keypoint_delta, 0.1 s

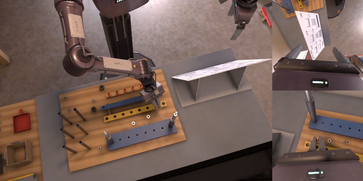R 73 1115 378, 31 82 -48, -84 0 -54, 8. L 357 741 589, 0 100 0, 6 0 100, 110. Base. Camera 1216, -3 92 39, 100 3 0

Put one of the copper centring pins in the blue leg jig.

R512501452494500495508500504 L500500500 B500500500
